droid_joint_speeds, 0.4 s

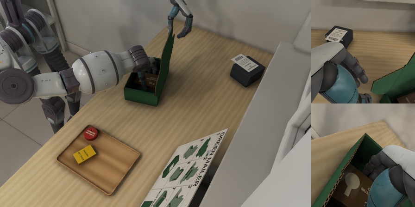R joints 50 26 -67 88 72 -56 -54, 586 70 26, 14 2 -99, -14 99 0, 91, tips 21 2 153, 30 113 155, 6 113 155. L joints 26 48 -22 105 61 -60 41, 643 263 185, -10 -55 -83, -99 -5 15, 24, tips 22 -36 153, 29 -80 155, 6 -81 154. Torso joints 566. Base. Camera 945 -738 928, -23 59 -78, 92 39 2

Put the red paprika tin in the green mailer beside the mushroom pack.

[0.06, 0.05, 0.03, 0.15, 0.00, -0.10, 0.13, 0.23, 0.002, 0.003, 0.000, 0.000, 0.000, 0.000, 0.000, 0.000, 0.000, 0.00, 0.00, 0.00, 0.00, 0.00, 0.00, 0.00, 0.79, 0.000, 0.000, 0.000, 0.000, 0.000, 0.000, 0.000, 0.000, 0.000, 0.001, 0.000, 0.000, 0.000]
